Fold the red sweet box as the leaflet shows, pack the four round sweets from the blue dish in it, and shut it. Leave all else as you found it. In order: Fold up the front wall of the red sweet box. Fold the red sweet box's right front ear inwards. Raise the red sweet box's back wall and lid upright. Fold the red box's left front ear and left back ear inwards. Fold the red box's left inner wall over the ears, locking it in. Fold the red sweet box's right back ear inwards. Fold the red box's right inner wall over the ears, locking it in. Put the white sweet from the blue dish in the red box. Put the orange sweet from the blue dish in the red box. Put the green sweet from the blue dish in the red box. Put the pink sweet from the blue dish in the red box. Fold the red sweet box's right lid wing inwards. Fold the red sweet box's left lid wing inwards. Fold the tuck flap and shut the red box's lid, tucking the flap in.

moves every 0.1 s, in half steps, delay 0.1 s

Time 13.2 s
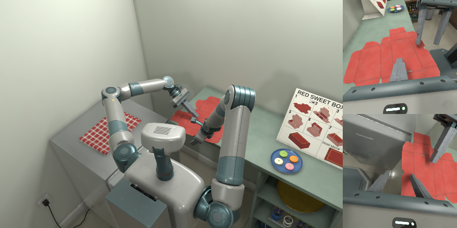C544 R508823533471585544558479578076e549693465 L512820570561564454440500420000e397761560

hold
R518498522500488500500 L486498491500488500500
R534498542500478500500 L475498484500478500500
R538498543500478502500 L474498486500478500500
R527498526
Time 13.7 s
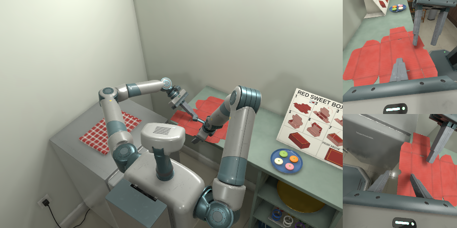C544 R510823537468585542553479582076e555696465 L510820569564564458445500416000e394761559

hold
hold
hold
hold
L501502496
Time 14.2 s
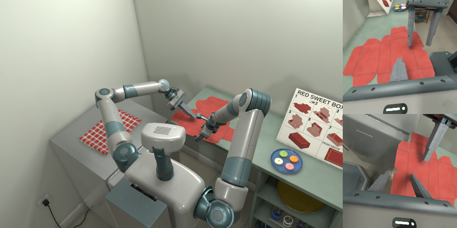C544 R513823540466585540550480584076e564700465 L509820569566564461449500414000e389761557

L501518496500498500500
L499536494
L499534496
L499522496
L497518497500500502500
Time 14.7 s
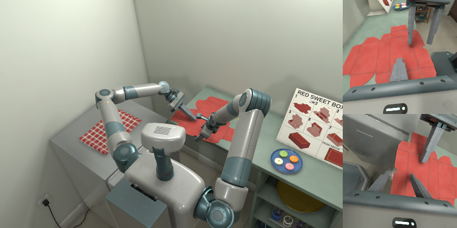C544 R513823540466585541550480584076e564700465 L509823568567564461450501414000e389762557

L498518498
hold
hold
R507502508500500498500
R513504515 L499522496
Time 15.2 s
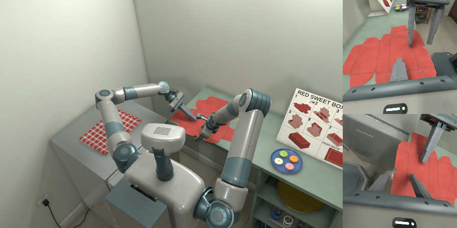C544 R513823540466585541550480584076e564701465 L509823568567563461450500414000e389763557

R518504522502500498500 L499526496
R517500524 L499530496
R514486519 L499534496
R509472514 L497538497
R511460517 L497542497
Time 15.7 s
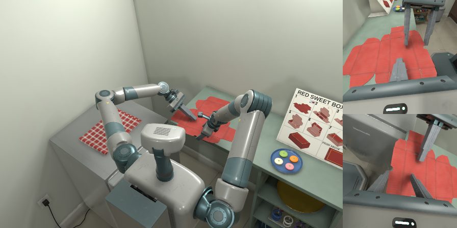C544 R515823543466585541549479584077e565703466 L509823568568562461450501414000e389763557

R514454521 L497544497
R518454529 L497548497
R521456535
R526466542
R531476548
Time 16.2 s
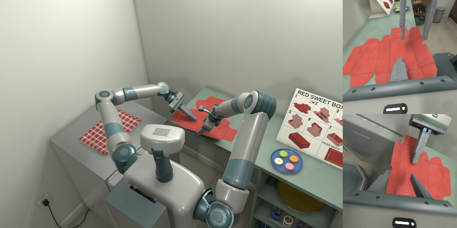C544 R517815546466585540549480585077e568701463 L509823568569561461450502414000e389764557

R532488552
R533496554
R531506554
R532512552
R527520545
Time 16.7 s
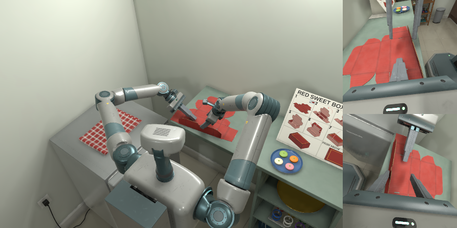C544 R523813555466585541550479584077e572706465 L509823569569561461450502414000e389764557

R521520535
R513516523
R506504511
R497468495
R489432473502502498493
